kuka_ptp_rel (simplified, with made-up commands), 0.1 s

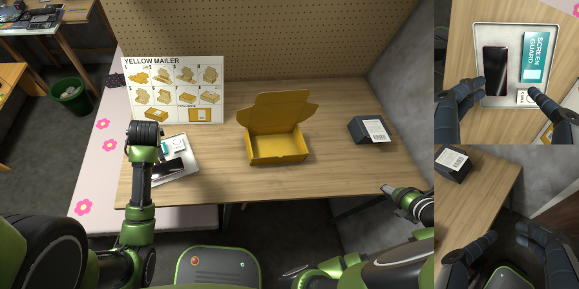R joints 66 -8 136 48 -105 87, 320 -519 191, 30 -38 -87, -78 -63 0, 30, tips 0 -24 145, 12 22 146, -12 23 146. L joints 1 -3 122 -13 -81 -163, 482 254 114, 0 0 -100, 93 36 0, 68, tips 0 43 146, 12 -42 147, -12 -42 147. Torso joints 639. Base. Camera 101 3 829, 51 4 -86, 7 -100 0

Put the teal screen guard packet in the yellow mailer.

R: PTP_REL {A1 -0.07, A2 0.03, A3 -0.06, A4 -0.05, A5 0.04, A6 0.02}
R: GRIP(29.6)
L: PTP_REL {A1 1.80, A2 1.88, A3 -1.41, A4 0.46, A5 -0.40, A6 -0.85}
L: GRIP(68.9)
